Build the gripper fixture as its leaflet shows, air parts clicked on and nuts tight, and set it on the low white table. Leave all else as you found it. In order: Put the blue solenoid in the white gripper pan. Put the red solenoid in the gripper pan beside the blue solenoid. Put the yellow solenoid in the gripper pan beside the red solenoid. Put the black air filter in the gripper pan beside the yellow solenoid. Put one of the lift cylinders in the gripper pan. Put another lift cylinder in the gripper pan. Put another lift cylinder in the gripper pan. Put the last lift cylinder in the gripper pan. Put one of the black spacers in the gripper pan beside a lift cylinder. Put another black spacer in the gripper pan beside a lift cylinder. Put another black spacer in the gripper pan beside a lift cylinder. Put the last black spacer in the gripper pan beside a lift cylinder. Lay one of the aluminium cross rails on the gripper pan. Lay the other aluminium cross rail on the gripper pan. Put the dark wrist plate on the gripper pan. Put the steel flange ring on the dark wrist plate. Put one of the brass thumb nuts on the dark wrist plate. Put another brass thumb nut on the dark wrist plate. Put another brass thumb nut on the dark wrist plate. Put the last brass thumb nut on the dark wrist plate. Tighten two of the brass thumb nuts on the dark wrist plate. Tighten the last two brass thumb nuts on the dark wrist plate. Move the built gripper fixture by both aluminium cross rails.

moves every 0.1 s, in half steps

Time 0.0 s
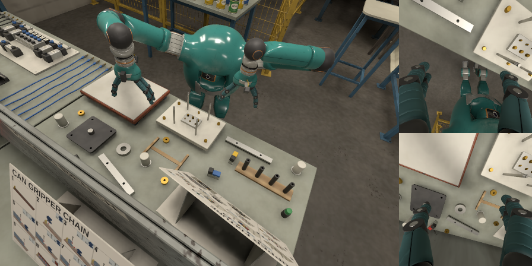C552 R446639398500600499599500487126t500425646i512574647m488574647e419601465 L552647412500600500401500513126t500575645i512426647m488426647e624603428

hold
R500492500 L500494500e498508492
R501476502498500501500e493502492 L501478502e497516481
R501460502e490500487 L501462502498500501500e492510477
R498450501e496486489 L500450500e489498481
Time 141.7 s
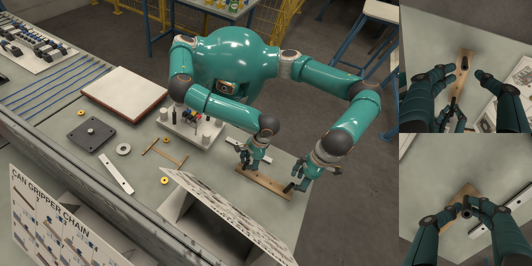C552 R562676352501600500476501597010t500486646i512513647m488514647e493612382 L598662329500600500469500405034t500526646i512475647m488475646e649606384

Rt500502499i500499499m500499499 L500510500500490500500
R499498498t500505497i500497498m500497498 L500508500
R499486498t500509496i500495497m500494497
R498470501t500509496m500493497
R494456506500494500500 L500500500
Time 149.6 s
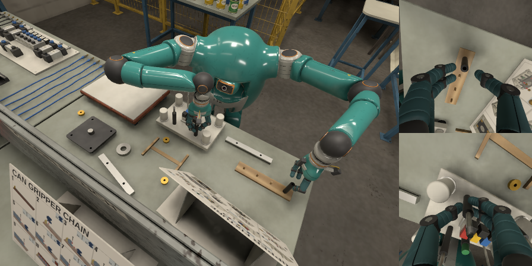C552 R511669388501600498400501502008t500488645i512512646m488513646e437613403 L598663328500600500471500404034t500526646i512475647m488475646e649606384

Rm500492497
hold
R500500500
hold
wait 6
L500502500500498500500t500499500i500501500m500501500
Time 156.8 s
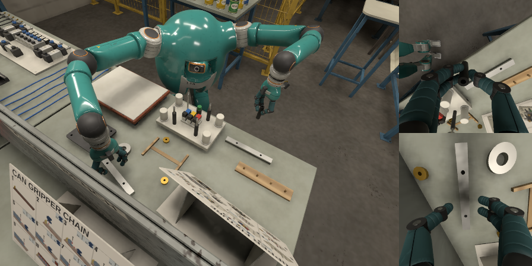C552 R434673340500600500571500570046t500468645i512531646m488531646e404614409 L578652405500600500536500407007t500512646i512489646m488487647e625599464

hold
hold
hold
hold
R499518498 L490480503500504500500
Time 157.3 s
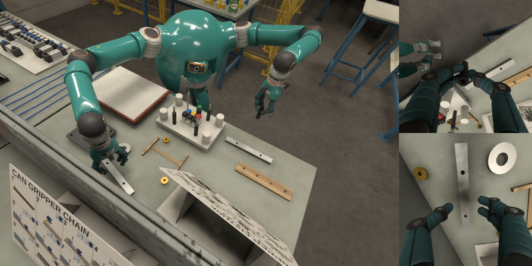C552 R433673340500600500571500570046t500468645i512531646m488531646e404614409 L578652405500600500536500407007t500512646i512489646m488487647e625599464

R499532498 L474462507500510500500
R497528499 L440460515500522500500
R499516498 L406468525500532500500
L387474531500538500500
R500502500 L380476532500540500500
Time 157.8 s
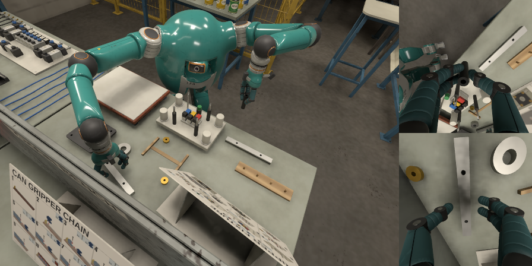C552 R433679340500600500571500570046t500468645i512531646m488531646e404616409 L556643411500600500510500400007t500512646i512489646m488487647e617594457

L379476533500540500500e433476453
L379478533501540502500e422472454
L376478532501540502500
L379476533501540502500
L385480532500538500500
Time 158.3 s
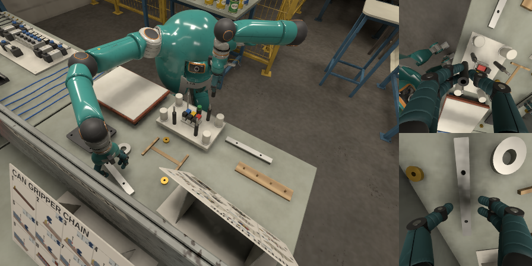C552 R433679340500600500571500570046t500468645i512531646m488531646e404616409 L522636420500600500472500404007t500512646i512489646m488487647e595588444

L395482529500536500500
L409490525501530502500
L424498519499526503500
L446510514498520501500
L466520509500514500500
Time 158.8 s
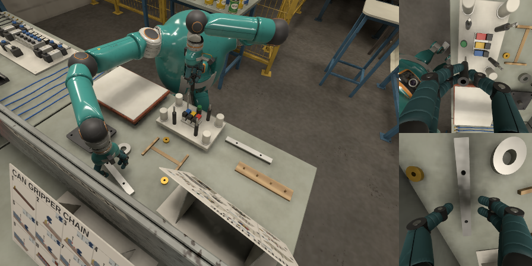C552 R433679340500600500571500570046t500468645i512531646m488531646e404616409 L501636426501600500449500414007t500512646i512489646m488487647e575586438

L486520503501506502500
L497514499
L502506499
hold
hold
L492502502503500501500
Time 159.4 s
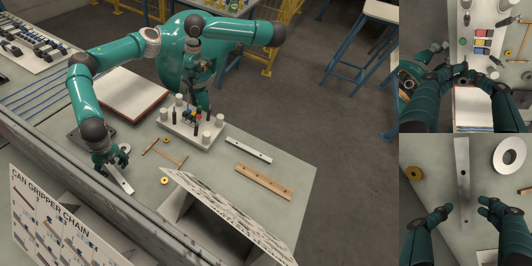C552 R433678340500600500571500570046t500468645i512531646m488531646e404616409 L500639426500600500447500415007t500512646i512489646m488487647e574588437

L484504504
L489504504503500501500
L497504502
hold
L500502500
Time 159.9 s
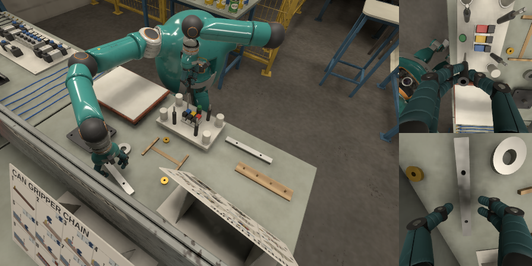C552 R433678340500600500571500570046t500468645i512531646m488531646e404616409 L498640427499600502447502415007t500512646i512489646m488487647e572588437

Li500503499
hold
hold
L500504500
L500510500
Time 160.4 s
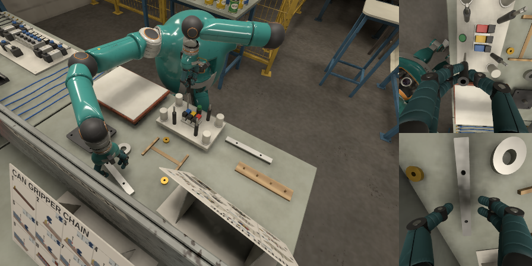C552 R433678340500600500571500570046t500468645i512531646m488531646e404616409 L498640427499600502447502415007t500512646i512489646m488487647e572588437

L500512500
L500510500
L500510500
L500510500
L500510500
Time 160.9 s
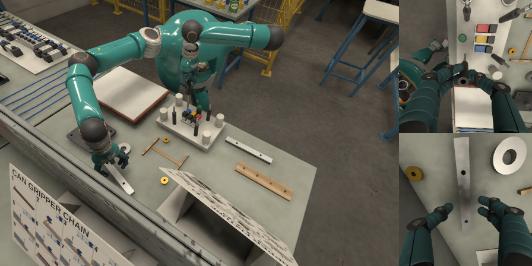C552 R433679340500600500571500570046t500468645i512531646m488531646e404616409 L498643427499600502447502415007t500512646i512489646m488487647e572590436

L500510500
L500510500
L500500500
Lt500493497i500504499m500507497
hold
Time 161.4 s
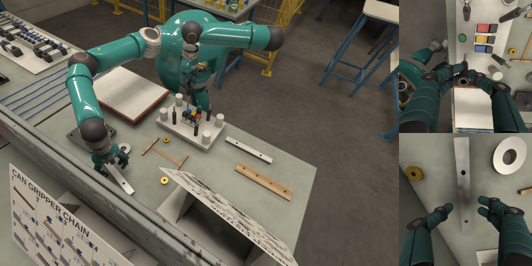C552 R433679340500600500571500570046t500468645i512531646m488531646e404616409 L498644427499600502447502415007t500512646i512489647m488487647e572590436

hold
hold
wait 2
L501498502
L503496501
hold
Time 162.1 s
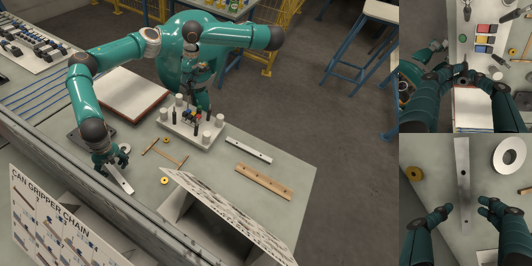C552 R433678340500600500571500570046t500468645i512531646m488531646e404616409 L498644427499600502447502415007t500512645i512489647m488487647e573590436

hold
L500504500
L500510500
L500510500
L500500500t500492497i500506498m500508497
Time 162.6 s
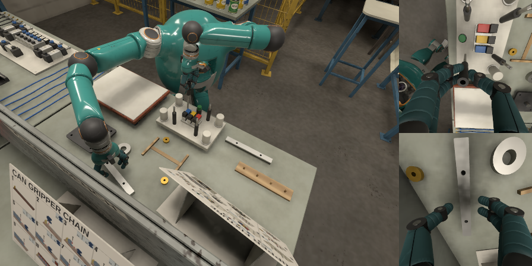C552 R433678340500600500571500570046t500468645i512531646m488531646e404616409 L498644427499600502447501415006t500512645i512489647m488487646e573591436

hold
hold
L500500500
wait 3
L501498502
L501498502501500497500
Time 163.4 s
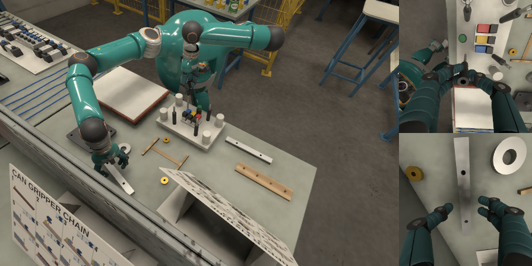C552 R433679340500600500571500570046t500468645i512531646m488531646e404616409 L498644427499600502447502415006t500512645i512489647m488487646e573590436

hold
L500502500
L501506502
L501508502
L500508500
